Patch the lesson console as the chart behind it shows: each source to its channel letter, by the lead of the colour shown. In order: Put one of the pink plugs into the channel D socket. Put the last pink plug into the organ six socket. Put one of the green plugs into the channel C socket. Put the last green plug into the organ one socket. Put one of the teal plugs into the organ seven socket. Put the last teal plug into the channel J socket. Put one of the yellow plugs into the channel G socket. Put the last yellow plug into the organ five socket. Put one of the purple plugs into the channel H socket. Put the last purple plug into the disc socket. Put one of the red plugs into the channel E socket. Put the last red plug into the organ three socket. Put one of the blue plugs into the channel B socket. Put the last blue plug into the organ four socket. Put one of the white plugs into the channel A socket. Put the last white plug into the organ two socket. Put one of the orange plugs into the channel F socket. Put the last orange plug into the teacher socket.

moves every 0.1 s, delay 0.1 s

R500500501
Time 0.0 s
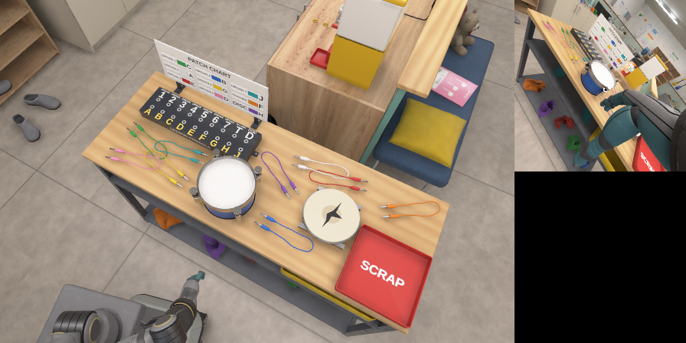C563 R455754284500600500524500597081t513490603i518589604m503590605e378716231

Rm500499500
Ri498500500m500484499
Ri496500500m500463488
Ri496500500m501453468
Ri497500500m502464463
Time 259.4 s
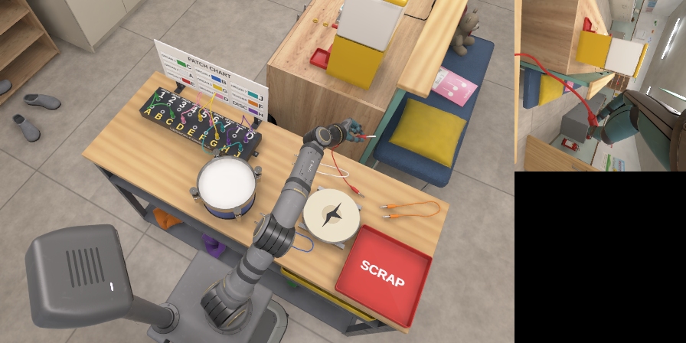C563 R583738404583555488518494598003t513528604i513549606m506538552e509709312

R496437501510498490500
R497438500511499490500
R497439499512499491500
R494442496511500492500
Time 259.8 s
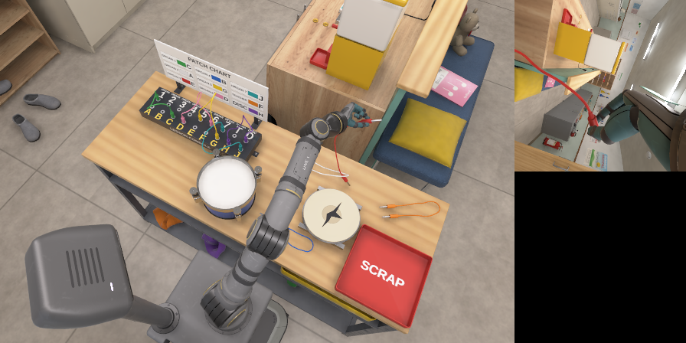C563 R581717404589546495515482597003t513528604i513549606m506538552e505705310

R489445493509500493500
R481450488506501495500
R473455483503502497500t501514495i502486495
R465460477499504500500t502517494i503483493
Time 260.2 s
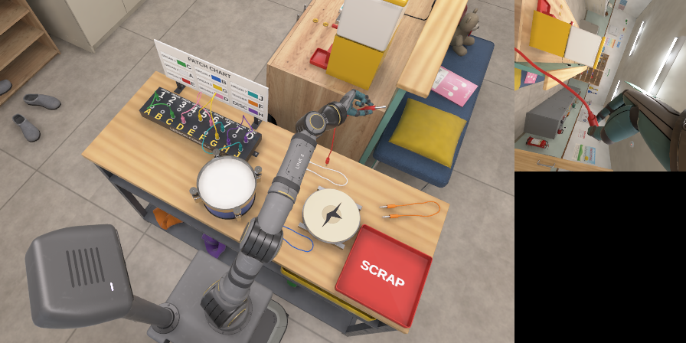C563 R577700402592540499514471595003t513528604i513549606m506538552e501702307

R458465472496505502500t502519493i504481492
R453468469493505503500t501513496i502487496
R450470468492505504500t501515495i503485494
R449470467492506505500t502518493i504482492
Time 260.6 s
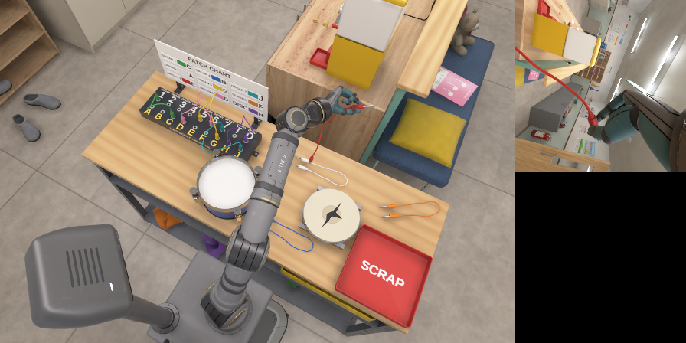C563 R564688393591541493519475595003t513528604i513549606m506538552e494696301

R448471467492506506500t502520492i504479491
R448471467492506506500t503523490i505477489
R448473466492506506500t503526489i505475488
R448476466493507506500t503526488i505474487
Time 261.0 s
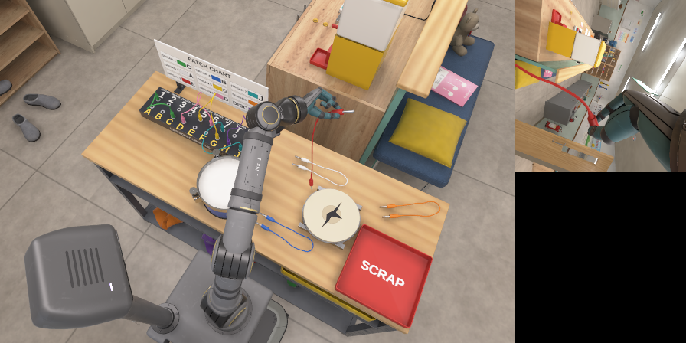C563 R547679382588545483526485595002t513529604i513549606m506538552e486692295

R448480465494508507500
R447485465495508508500
R448489465496509508500
R451494467497509508500
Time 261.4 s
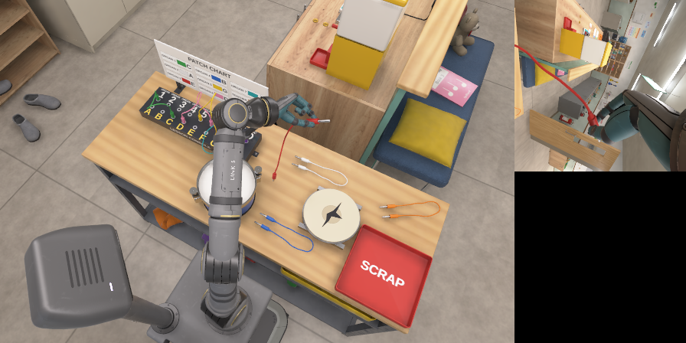C563 R529673371583550474534494594002t513529604i514549606m506538552e480691292

R455497470498508507500
R462498474499508506500
R468499478499507505500
R480499485
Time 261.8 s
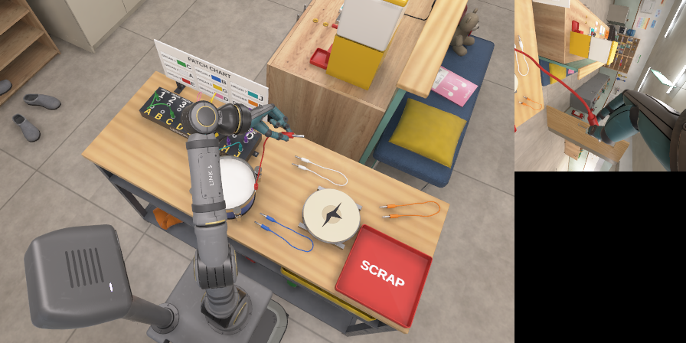C563 R514672361576555466542498591002t513529604i514549606m506538552e477690290

R490500492
Rt503523490i504476489
Rt502515494i502484493
Rt502512496i502487495
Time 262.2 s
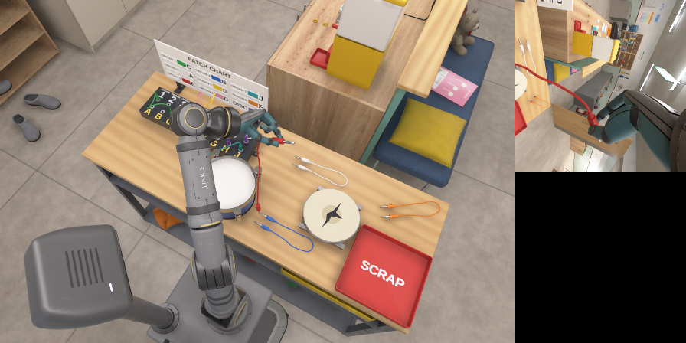C563 R510672358574556463545500589002t513529604i513549606m506538552e476690289

hold
hold
hold
R502500501
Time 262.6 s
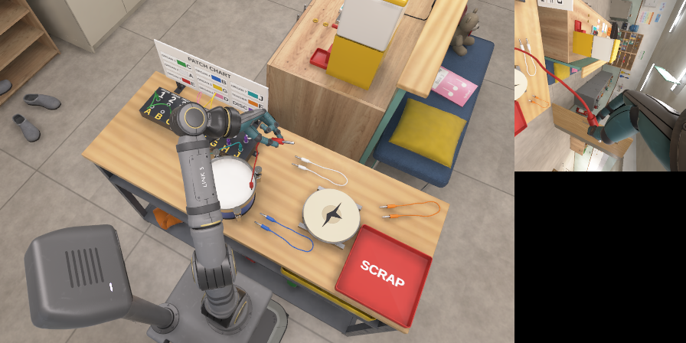C563 R510672358574556463545500589003t513528604i514549606m506538552e476690290

hold
R502500501
hold
hold
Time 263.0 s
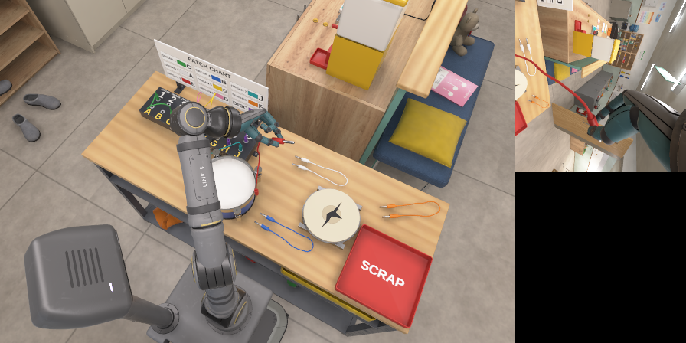C563 R510672358574556463545500589003t513528604i514549606m506538552e476690290

hold
hold
hold
hold
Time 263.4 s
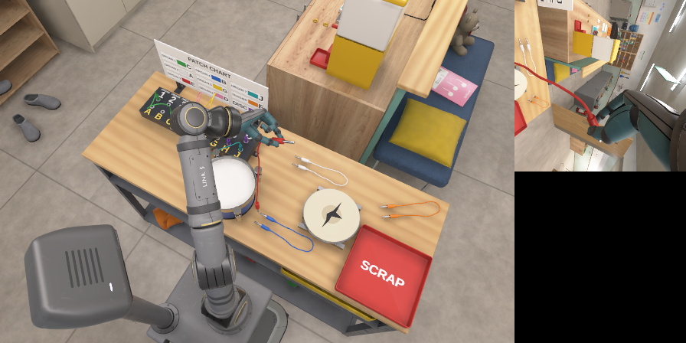C563 R510672358574556463545500589003t513528604i514549606m506538552e476690290

hold
hold
hold
hold
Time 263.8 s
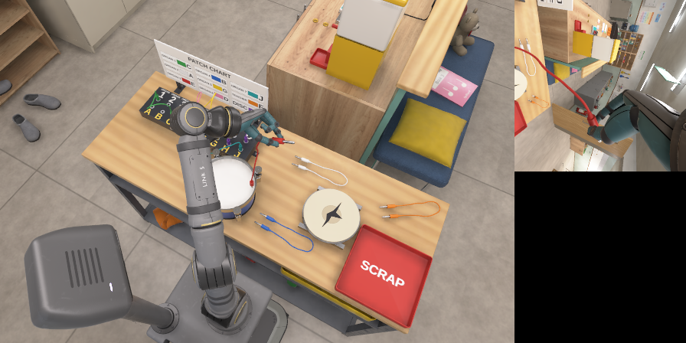C563 R510672358574556463545500589003t513528604i514549606m506538552e476690290

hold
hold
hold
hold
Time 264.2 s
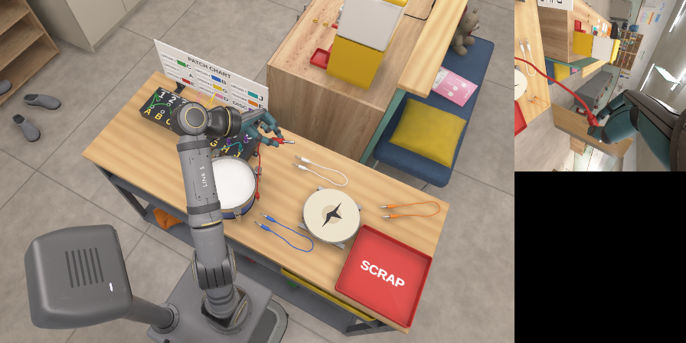C563 R510672358574556463545500589003t513528604i514549606m506538552e476690290

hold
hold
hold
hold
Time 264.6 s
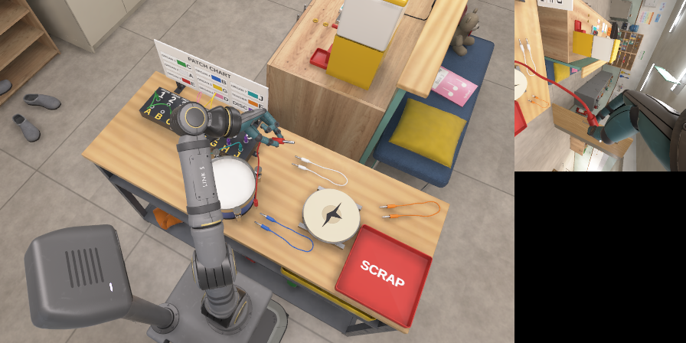C563 R510672358574556463545500589003t513528604i514549606m506538552e476690290

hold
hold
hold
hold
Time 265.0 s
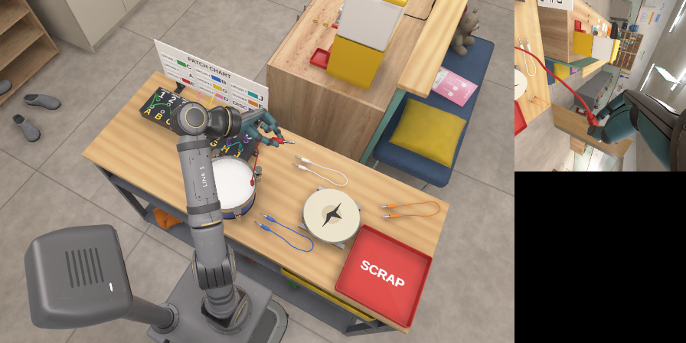C563 R510672358574556463545500589003t513528604i514549606m506538552e476690290

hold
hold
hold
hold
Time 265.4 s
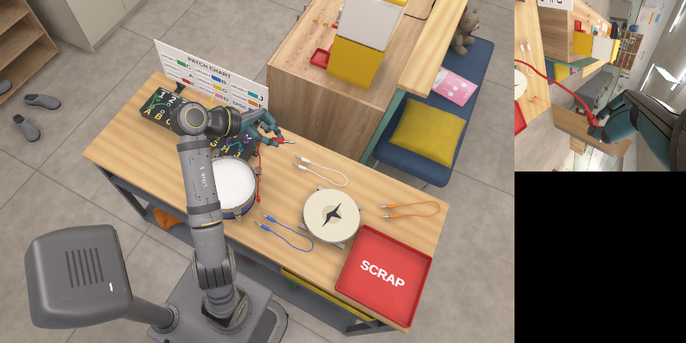C563 R510672358574556463545500589003t513528604i514549606m506538552e476690290

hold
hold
B500504500
B500511500
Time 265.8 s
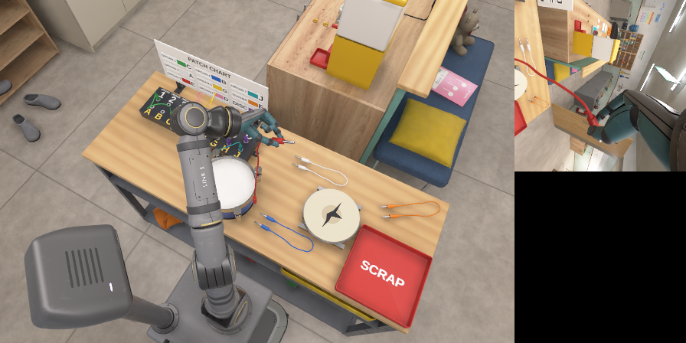C563 R510672358574556463545500589003t513528604i514549606m506538552e476690290

B500521500
R498500502 B500530500
B500538500
B500545499
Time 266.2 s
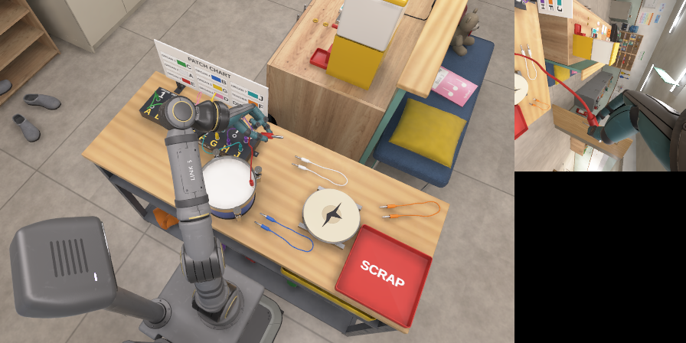C563 R502672362574556463545500589003t513528604i514549606m506538552e469690294

B500552499
B500558500
B500563500
B500567500
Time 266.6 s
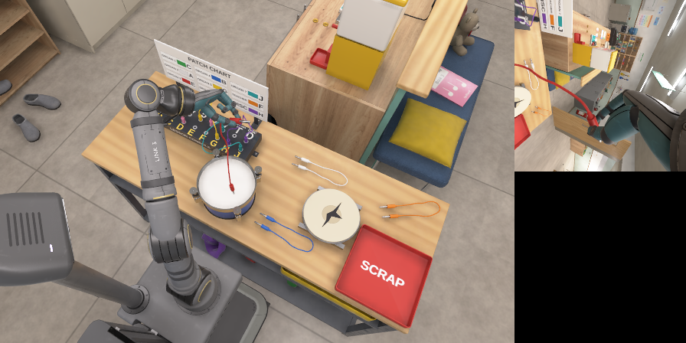C563 R482672374574556463545500589003t513528604i514549606m506538552e451690304

B500570499
B500572499
B500573499
B500572500
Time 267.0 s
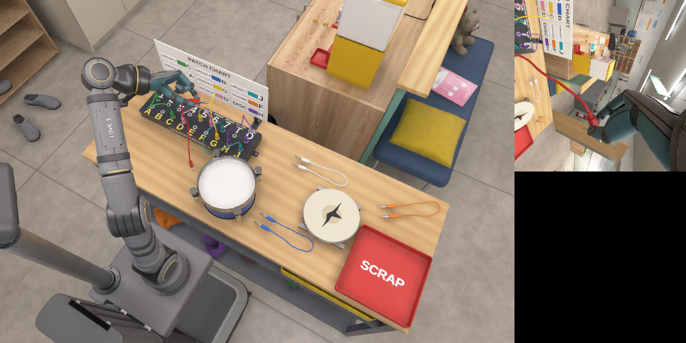C563 R456672388574556463545500589003t513528604i514549606m506538552e425690318

B499570500
B499566500
B500562499
B500557499
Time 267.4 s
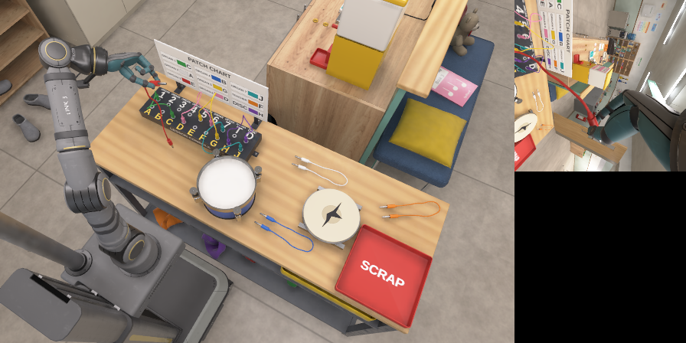C563 R431672402574556463545500589003t513528604i514549606m506538552e399690333

B500552500
B500545500
B500537500
B500528500
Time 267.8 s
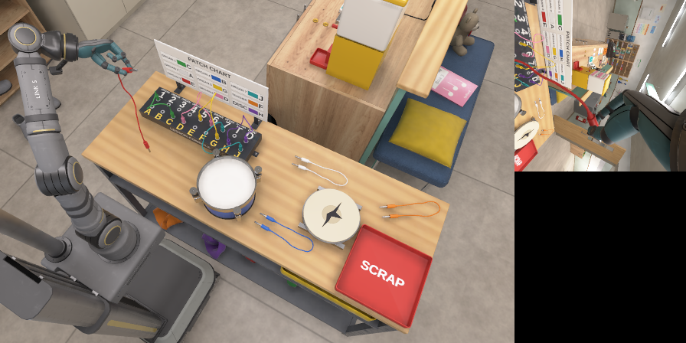C563 R412672413574556463545500589003t513528604i514549606m506538552e380690344

B500519500
B500510500
hold
hold
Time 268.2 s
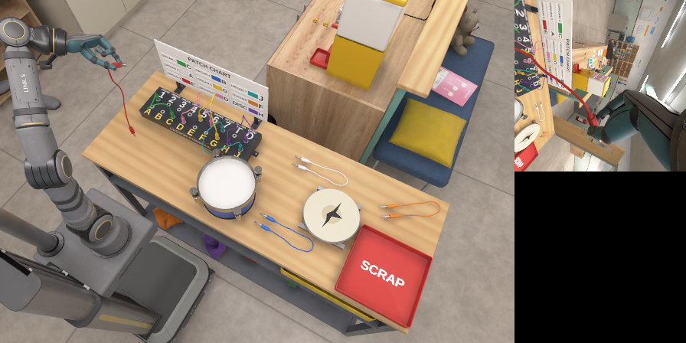C563 R407672416574556463545500589003t513528604i514549606m506538552e372690348

hold
hold
hold
Rt503513496i502488496
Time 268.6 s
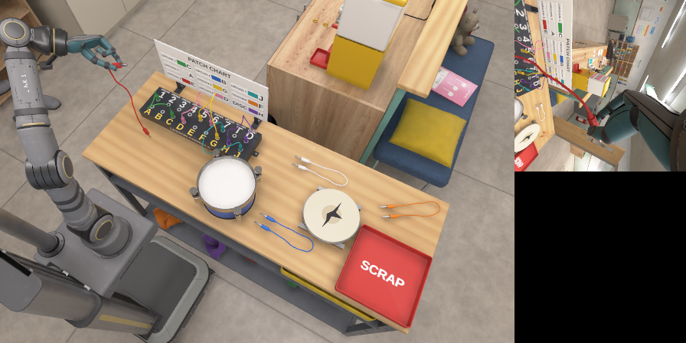C563 R407672416574556463545500589003t513528604i514549606m506538552e372690348

hold
hold
hold
hold
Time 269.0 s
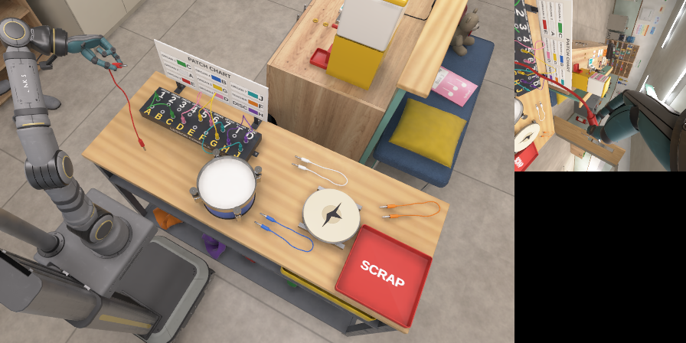C563 R407672416574556463545500589002t515529604i515550606m506538552e372690348

hold
R494508501501501502500
R487517502501502503500
R478526503502503505500
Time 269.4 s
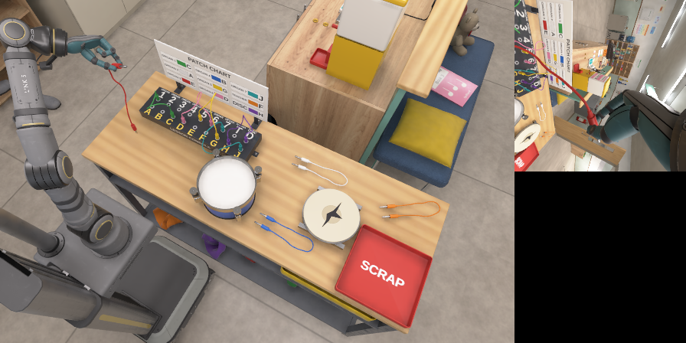C563 R406673416573557462546500589002t515529604i515550606m506538552e372690348

R473532504503503506500
R467539504504504507500t501515495i501484494
R463544504504505508500t501518493i502481492
R461547505504505508500t502520492i503479491
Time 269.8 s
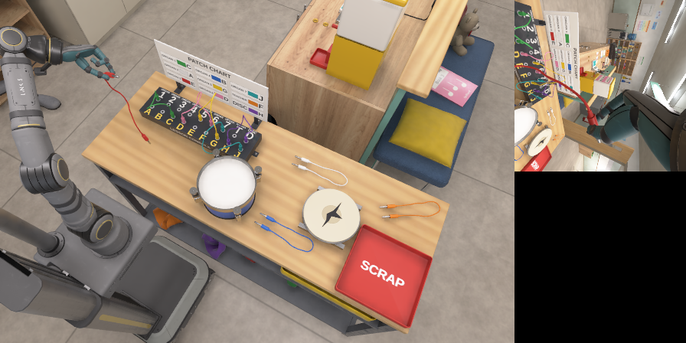C563 R396684417568563462549500587002t515529604i513549606m506538552e370690345

R461548505505506509500t502523490i505477489
R464549505506507509500t502525489i505475488
R470550504506508510500t502526488i505474487
R479549505507510510500
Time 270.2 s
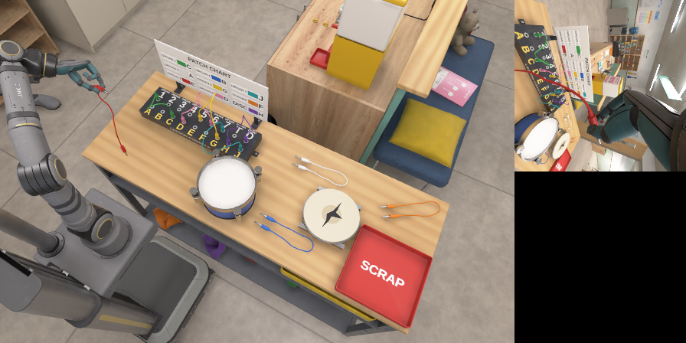C563 R383700419559571461555500583002t515529604i513549606m506538552e369690344

R490546507508512511500
R505543510510513513500
R518539514511513514500
R531534518513512515500
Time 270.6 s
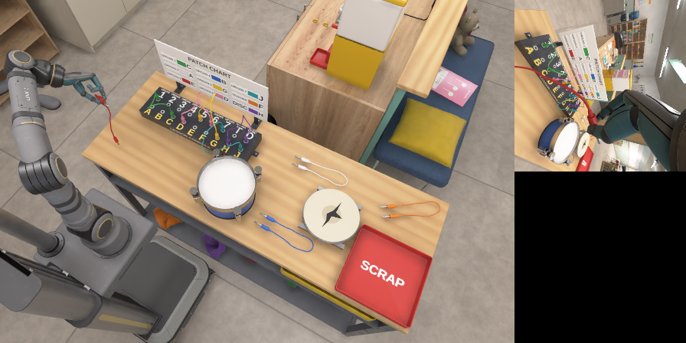C563 R380715421545581462565500576001t515529604i514549606m506538552e370690345

R540530523515511516500
R547526527517509516500
R552523530518508516500
R554523530519507516500
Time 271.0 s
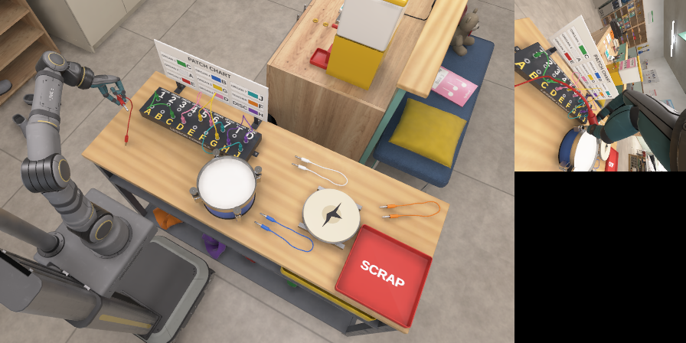C563 R391726429526592471574500567001t515529604i514549606m506538552e371690346

R554525530519506516500
R551529528520505516500
R548532526520504515500
R545537523521503515500t501525488
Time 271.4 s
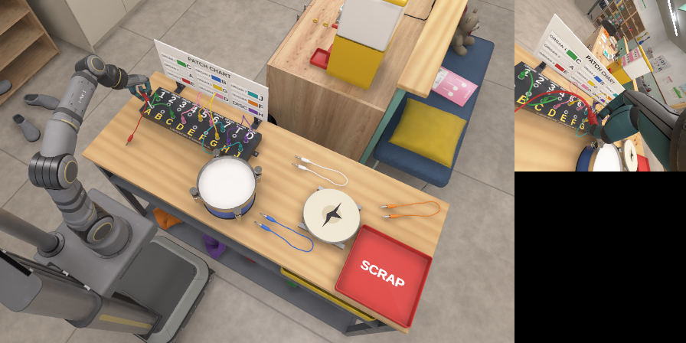C563 R407735439507599490579501562001t515529604i514549606m506538552e375690348

R542540521521502515500
R540544519521501515500
R538547518521501515500
R534547516521501515500
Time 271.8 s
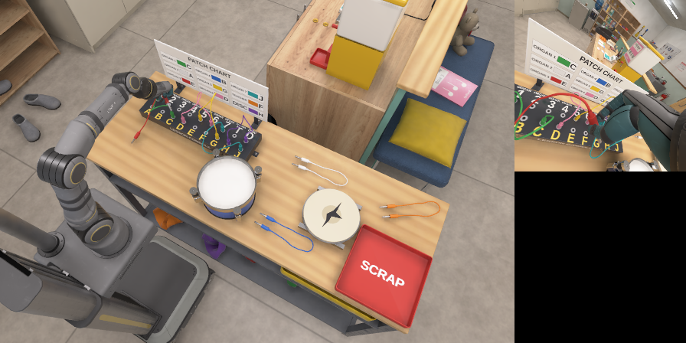C563 R420748447490599512580501560001t514530604i514549606m506538552e380691349

R531546515521501515500
R527543512522501515500
R524541509521501514500
R519538505521501514500
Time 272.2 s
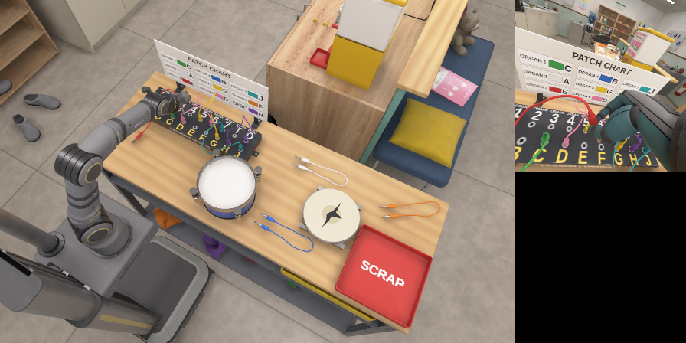C563 R429763453473590534580501560001t514530604i514549606m506538552e388693353

R515536502521501514500
R511532500521501515500
R509528500521501515500
R508526499520501514500
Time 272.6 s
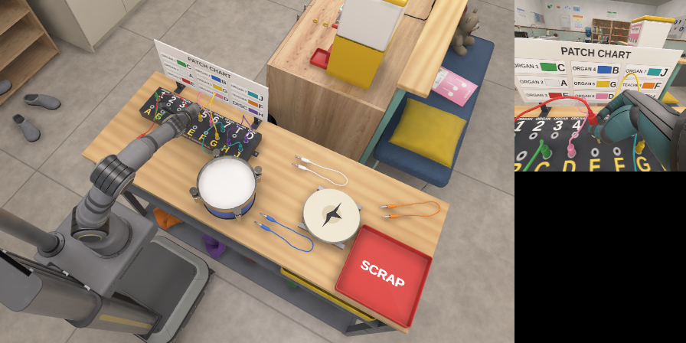C563 R433775454460575553581501559001t514530604i514549606m506538552e407701349

R507526500518501512500
R505527500515501510500
R503527500512500507500t500518493i504479491e534558481
R502526500508500505500t499511496i502486495e523547488
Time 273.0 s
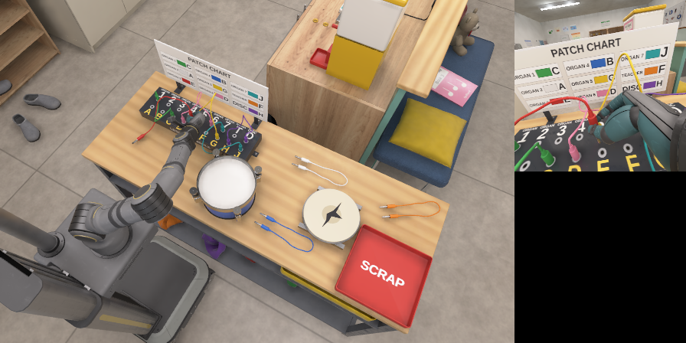C563 R435783454452558566581501559001t514529604i513549606m506538552e428720338

R501522500505500503500
R500515500
R500508500501500501500
hold
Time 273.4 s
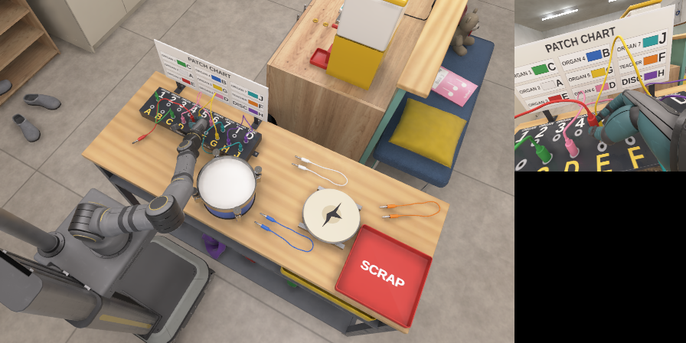C563 R435789454450552569581500559002t512528604i513549606m506538552e434733335

R500501500
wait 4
R499500500
hold
hold
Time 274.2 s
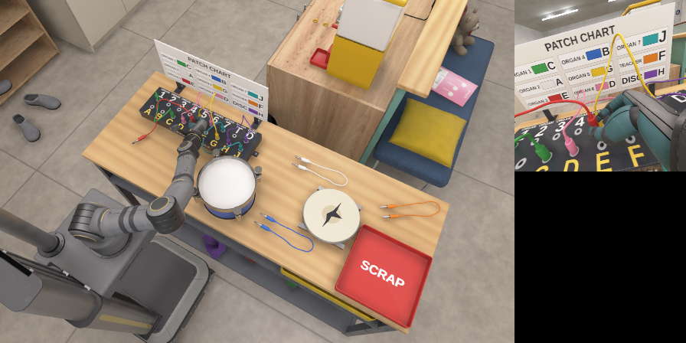C563 R435790454450552569581500559002t512528604i513549606m506538552e434734335

hold
R500504501
R500508503
R500511503
R500511502
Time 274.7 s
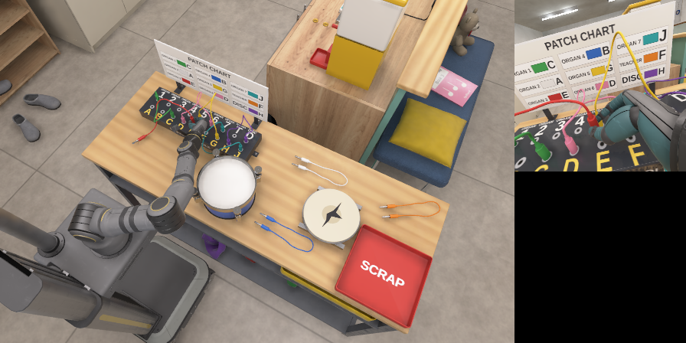C563 R435791455450552569581500559002t512528604i513549606m506538552e435735335

R500507501
Rt502513496i502487495
hold
hold
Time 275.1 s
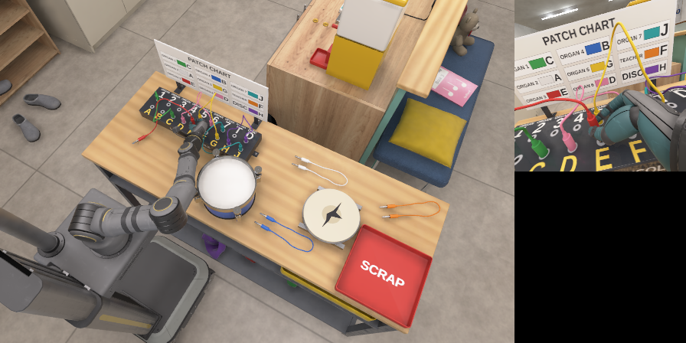C563 R435794455450552569581500559002t512528604i513549606m506538552e436738336

hold
R501503499502500502500
R502505498505500503500
R502508498
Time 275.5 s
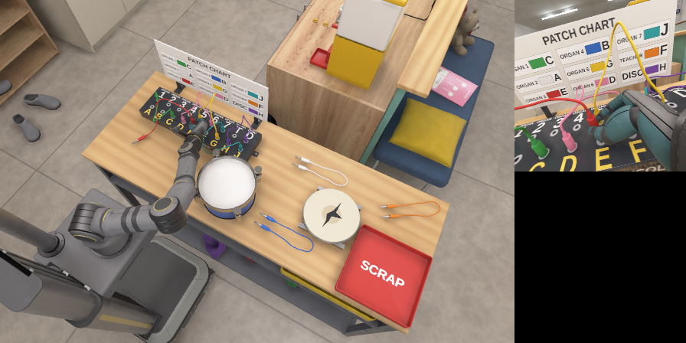C563 R435794455449551569581500559003t512528604i513549606m506538552e436738336

R501509498503500502500
R500509499
R500508500
Rt502516494i503485494
